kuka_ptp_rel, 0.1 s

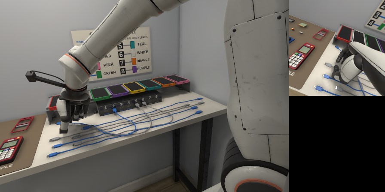R joints -36 5 115 -23 30 48, 531 364 29, -9 32 -94, 99 -2 -10, 3, tips 25 49 155, 25 85 157, 9 61 105, -14 57 94, -30 55 85. Torso joints 310. Base. Camera -71 268 343, 87 -34 -36, -39 -92 -7

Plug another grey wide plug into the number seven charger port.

PTP_REL {A1 -0.13, A2 0.56, A3 0.29, A4 -0.06, A5 -0.95, A6 0.52}
GRIP(3.2)
